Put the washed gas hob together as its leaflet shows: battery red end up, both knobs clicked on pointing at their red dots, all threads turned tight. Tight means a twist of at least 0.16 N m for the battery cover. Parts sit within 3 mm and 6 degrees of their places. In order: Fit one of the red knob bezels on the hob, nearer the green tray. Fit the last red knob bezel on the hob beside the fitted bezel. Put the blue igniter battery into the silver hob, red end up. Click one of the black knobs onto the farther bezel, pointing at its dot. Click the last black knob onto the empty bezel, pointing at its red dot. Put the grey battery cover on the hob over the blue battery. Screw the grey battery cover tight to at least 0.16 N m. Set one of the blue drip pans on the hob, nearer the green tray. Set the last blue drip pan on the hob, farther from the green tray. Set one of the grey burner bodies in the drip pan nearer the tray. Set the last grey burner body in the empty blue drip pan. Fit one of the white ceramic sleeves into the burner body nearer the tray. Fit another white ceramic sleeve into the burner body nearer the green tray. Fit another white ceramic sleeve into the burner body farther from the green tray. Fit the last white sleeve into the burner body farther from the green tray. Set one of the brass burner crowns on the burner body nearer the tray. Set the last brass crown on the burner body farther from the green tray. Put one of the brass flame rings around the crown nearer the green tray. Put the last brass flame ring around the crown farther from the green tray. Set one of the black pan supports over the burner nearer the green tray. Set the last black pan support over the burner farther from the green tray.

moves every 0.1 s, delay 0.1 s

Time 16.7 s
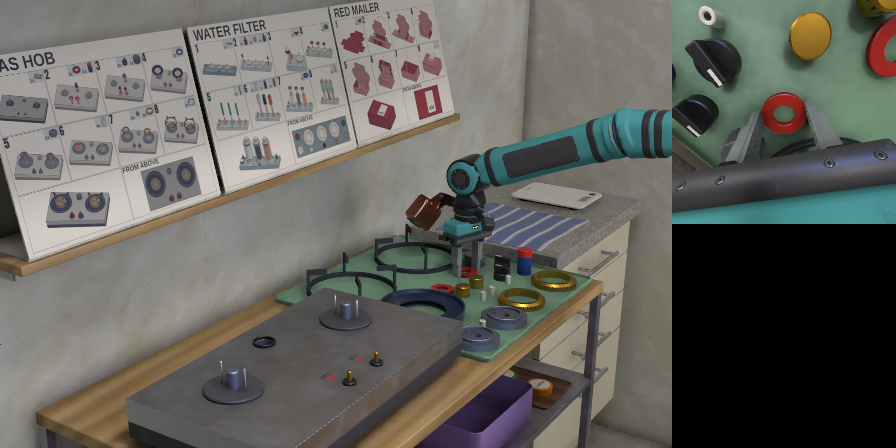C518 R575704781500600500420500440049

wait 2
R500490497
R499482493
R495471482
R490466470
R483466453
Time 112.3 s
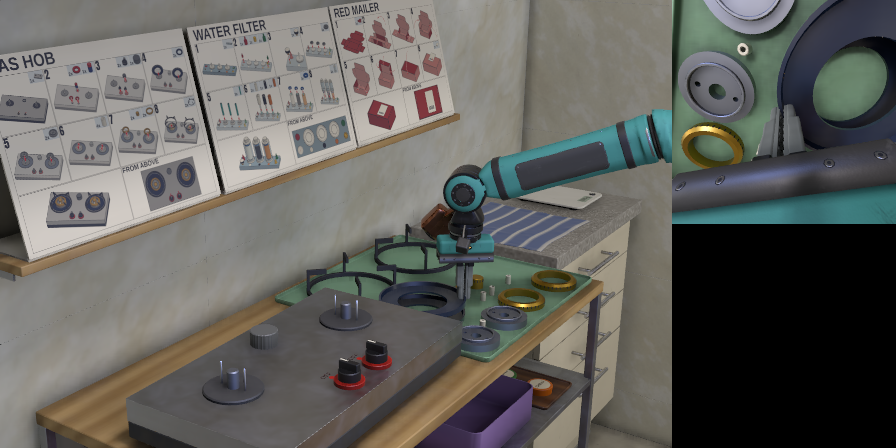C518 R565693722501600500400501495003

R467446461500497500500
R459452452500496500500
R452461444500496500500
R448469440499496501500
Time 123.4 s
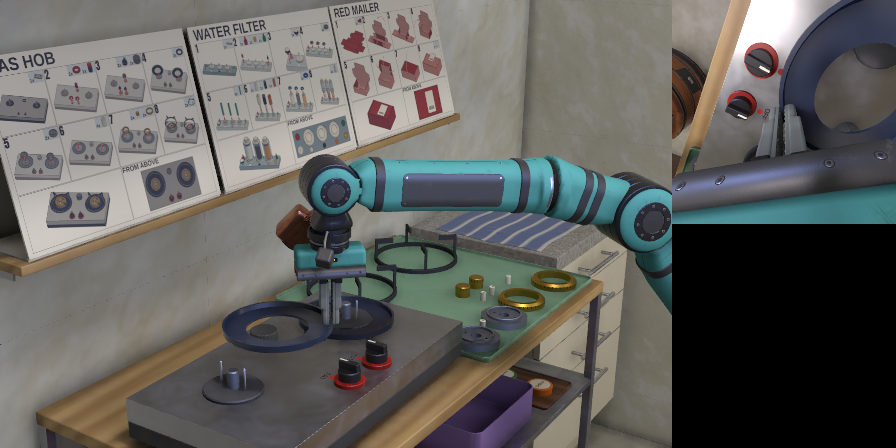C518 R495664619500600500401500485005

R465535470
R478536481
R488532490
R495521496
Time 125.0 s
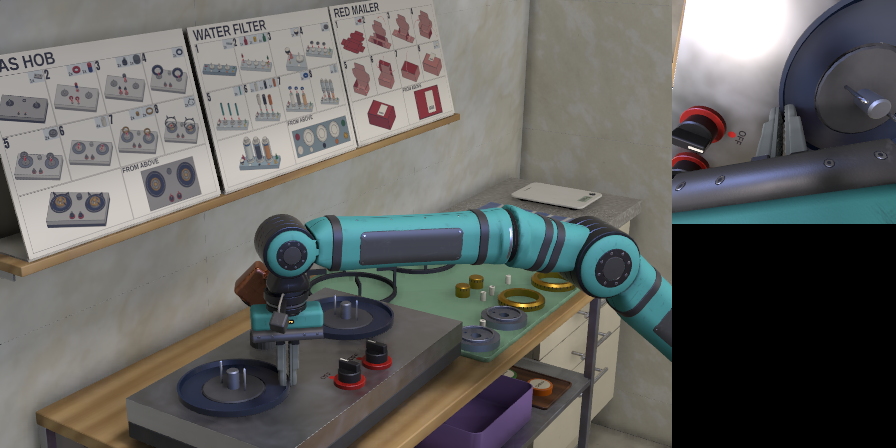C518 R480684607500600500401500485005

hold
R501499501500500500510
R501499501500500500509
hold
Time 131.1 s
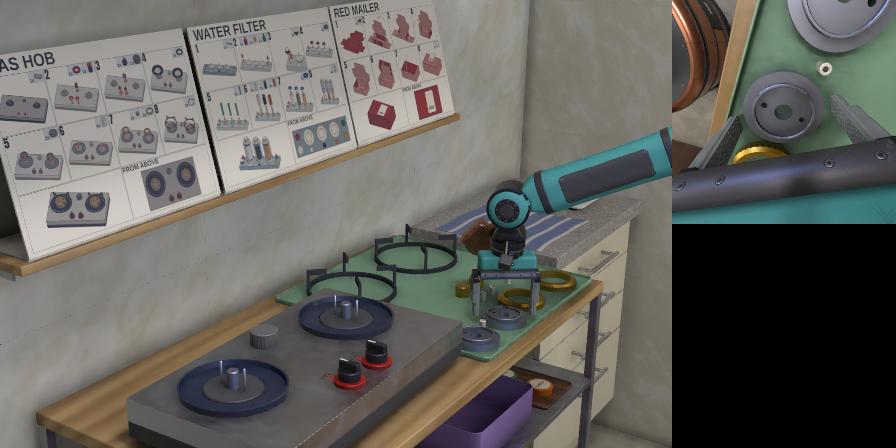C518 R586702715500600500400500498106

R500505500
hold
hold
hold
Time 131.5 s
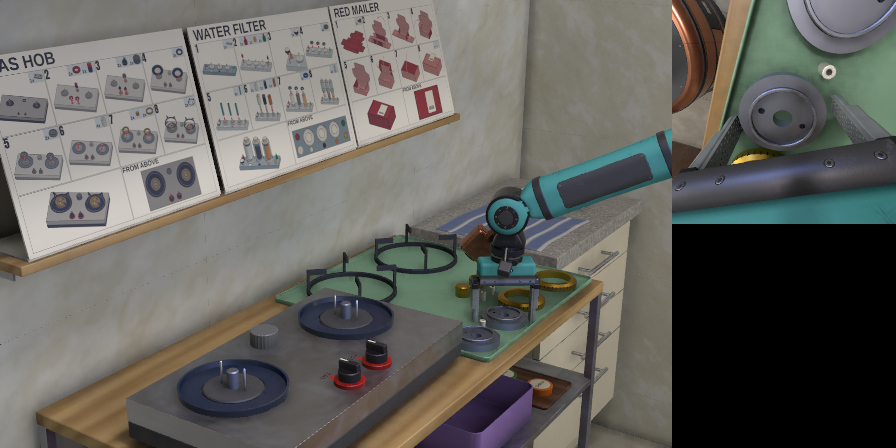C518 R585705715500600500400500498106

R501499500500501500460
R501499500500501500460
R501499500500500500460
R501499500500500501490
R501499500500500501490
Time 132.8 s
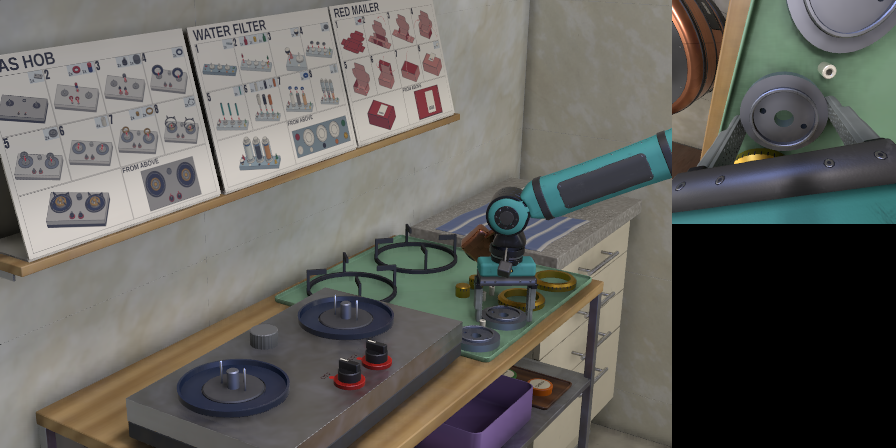C518 R585705715500600500400500498093

R475460486
R459456478
R447456472500499500500
R437458466
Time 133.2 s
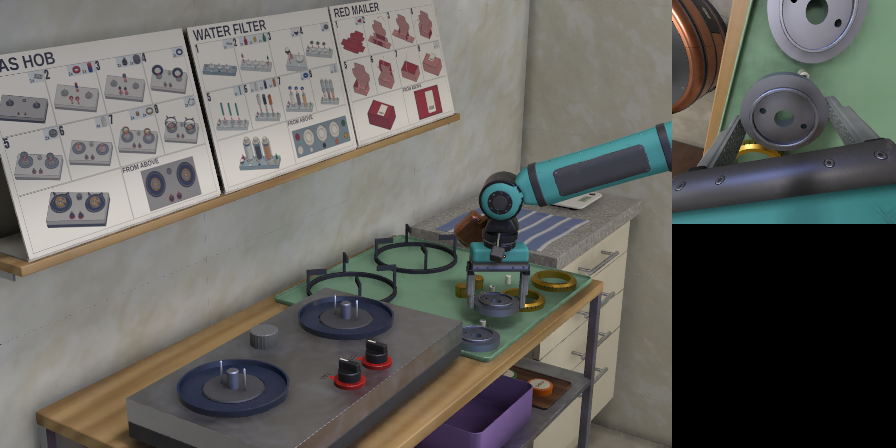C518 R579694711500600500400500498093

R431462463
R427465461499499500500
R426468460
R425470459499498500500
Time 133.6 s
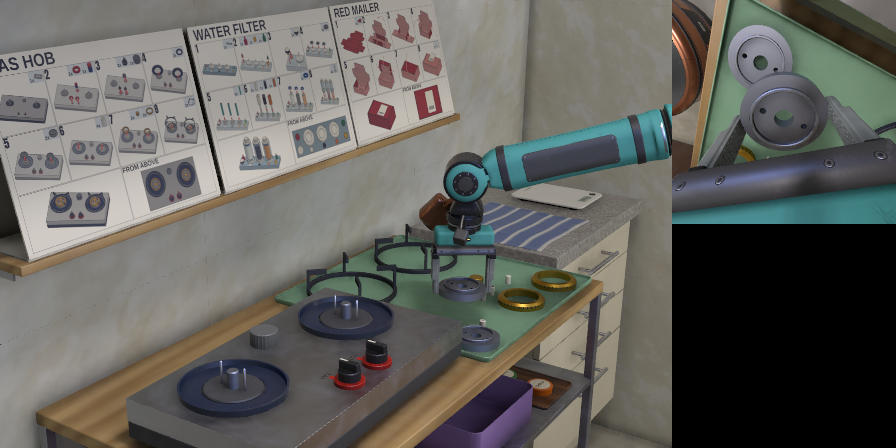C518 R559682701500600501400500497093

R425470459
R425470459
R425471460500499501500
R428475461
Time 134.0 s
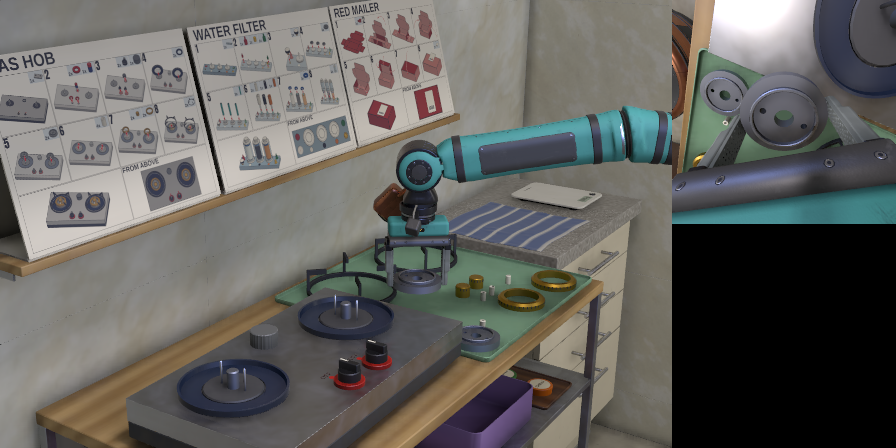C518 R536674688501600500400501496093

R432480464500499501500
R441490468
R452499474499499501500
R466510482
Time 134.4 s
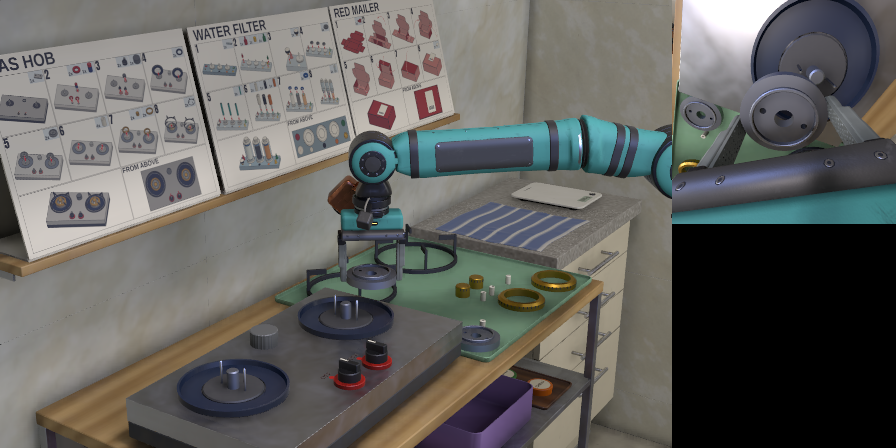C518 R514667677500600501400500495093

R479515489
R490513495
hold
R500502499
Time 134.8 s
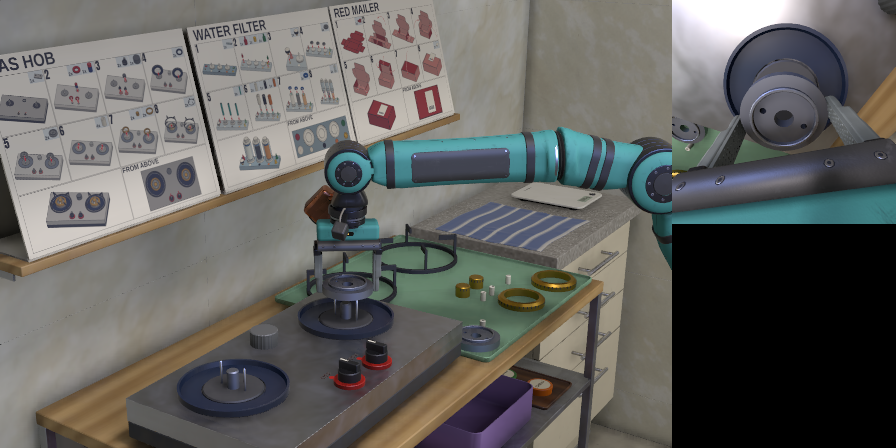C518 R505671672500600500400500494093

hold
hold
hold
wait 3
R502497501
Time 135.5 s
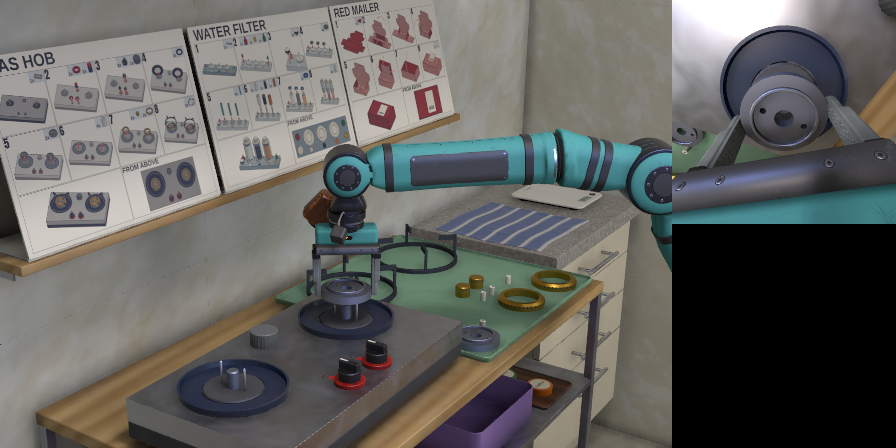C518 R504672672500600500400500494093

hold
hold
R502499501
R501501500
R501503501
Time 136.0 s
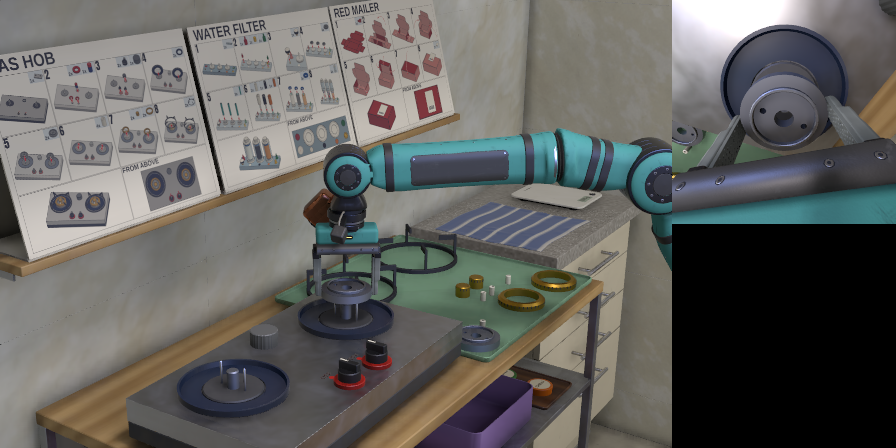C518 R505672672500600500400500494093

R501505500
R501506500
R502506500
R501505500
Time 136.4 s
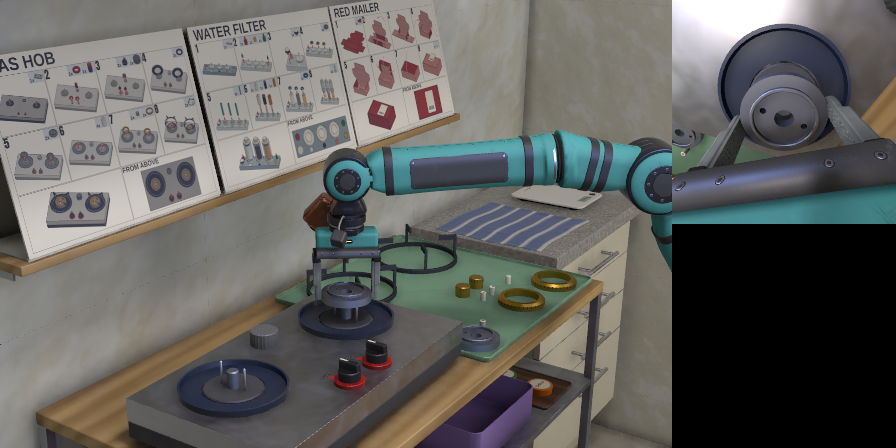C518 R505674672500600500400500494093

R501505501
R501505501
R501506501
R502506500
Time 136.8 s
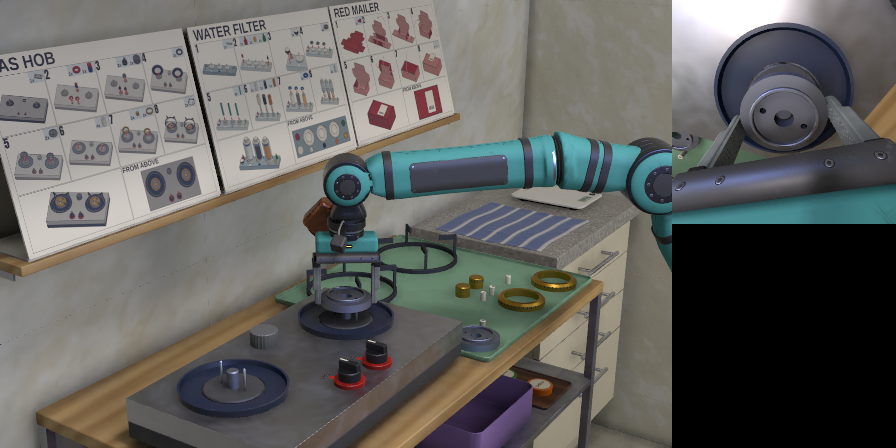C518 R504677672500600500400500494093

R502506500
R502506500
R501505500
R501505500
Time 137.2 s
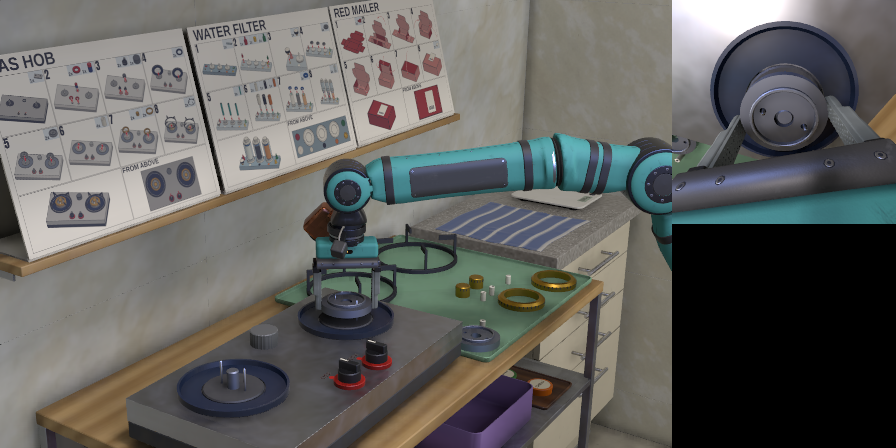C518 R505679672499600500400499494093

R501505500
R501506500
R502506501
R502505501
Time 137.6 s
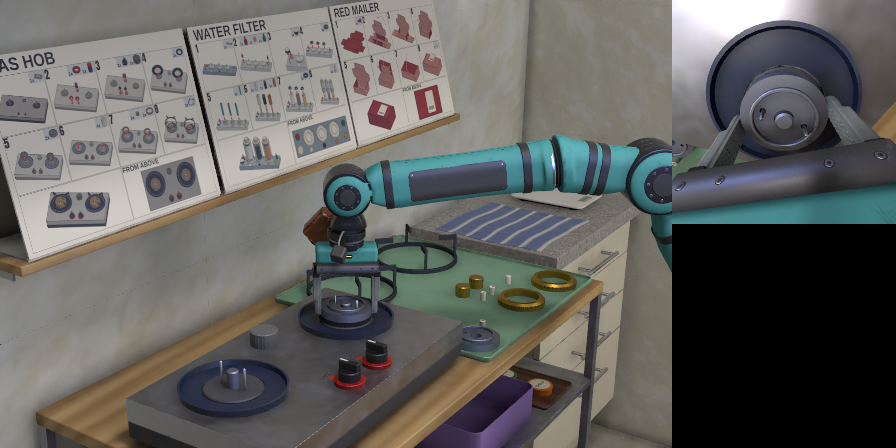C518 R504682672500600500400500494093

R502504501
hold
R501500500
hold
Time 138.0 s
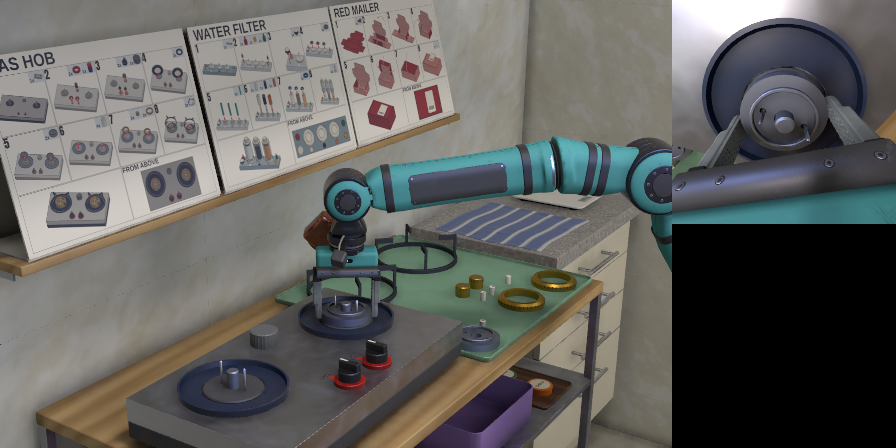C518 R505683672500600500400500494093

hold
R501499500500500500511
hold
hold
hold
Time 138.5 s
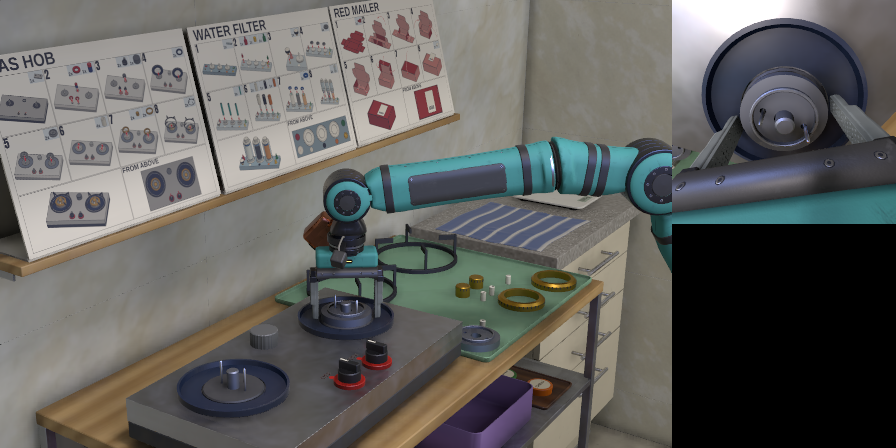C518 R505684672500600500400500494104

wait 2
R502489500
R505479500
R512466500501499500500
R521458500502498500500
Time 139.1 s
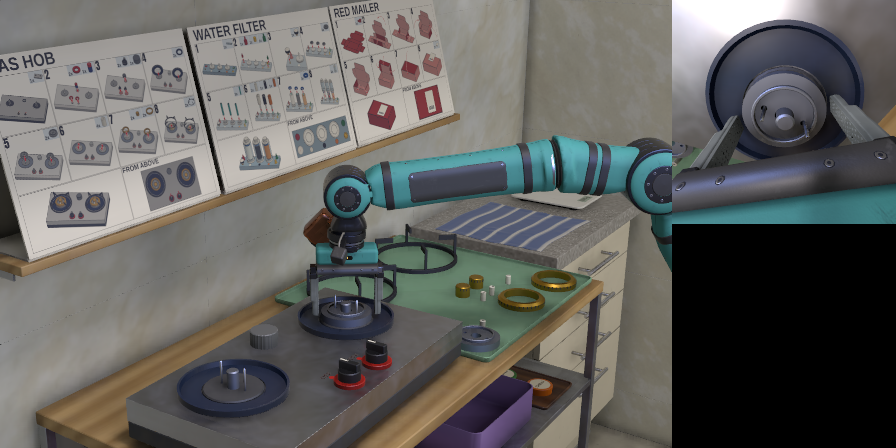C518 R505681672500600500400500494104

R536458500504495500500
R550462500507491501500
R567472500511487502500
R578482500514483503500
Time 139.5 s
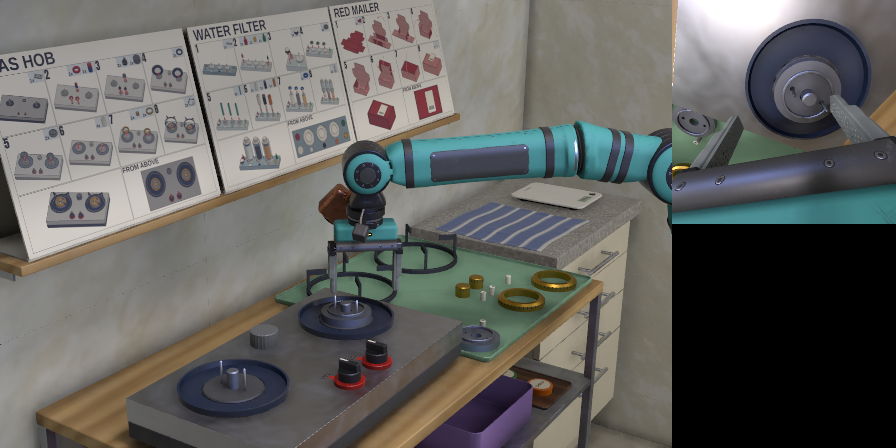C518 R515669672499600505401500488104

R585492504517481504500
R588498509518479505500
R585503518519479506500
R579507526518479507500
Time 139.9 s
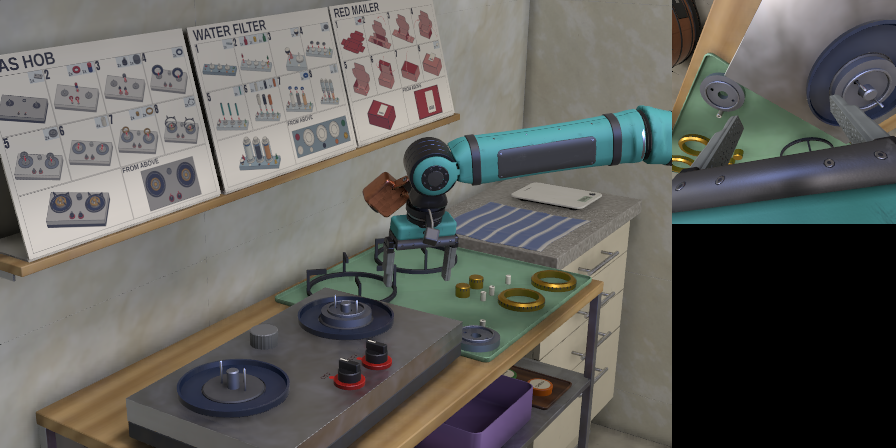C518 R540666673492597521405499469104

R567513533516480507500
R554520537514482507500
R541532536513484507500
R531543531512485507500
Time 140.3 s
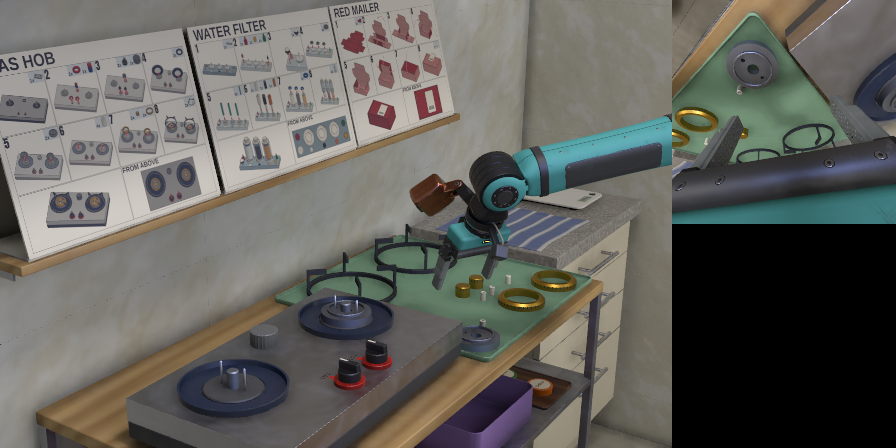C518 R560671683479592534414499449104

R522553523510486507500
R515556515509488506500
R509551509506491505500
R505542504504494503500
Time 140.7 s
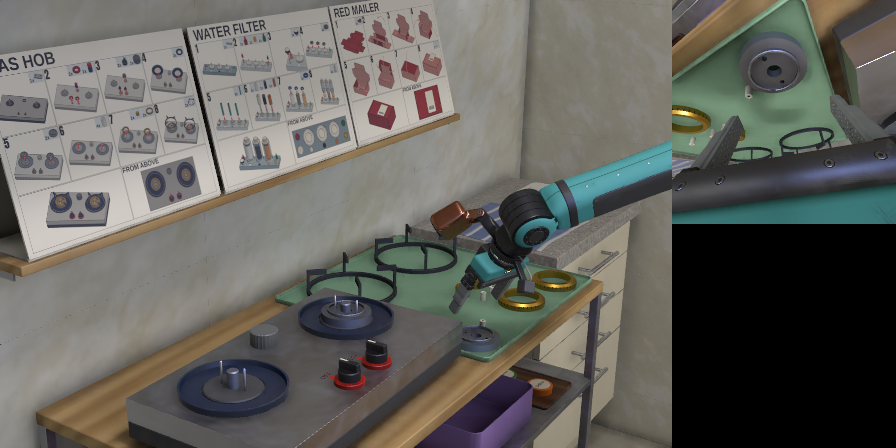C518 R567687690468586540422500437104

R503526502
hold
R501504500
hold
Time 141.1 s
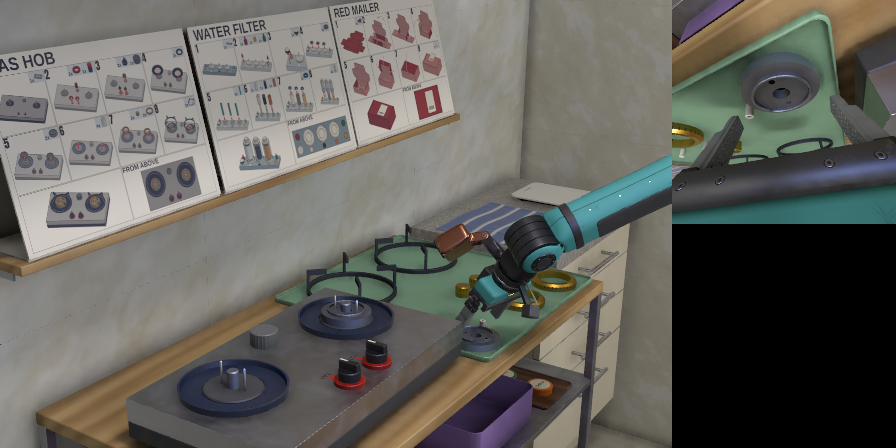C518 R567696691464584541425500434104

hold
hold
R501494501500499500500
R501490502500498500500
R501489502499493500500
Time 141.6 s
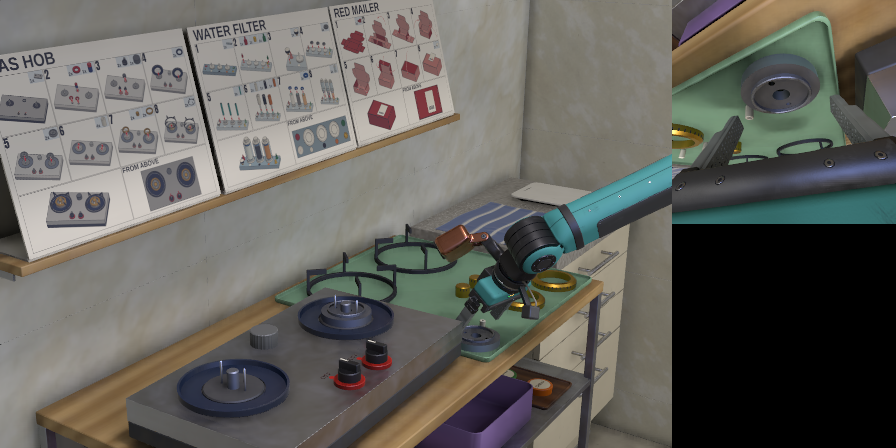C518 R567696691464584541425500434104

R501492500499487499500
R500496499498479498500
R500499498497472497500
R500500497496466495500
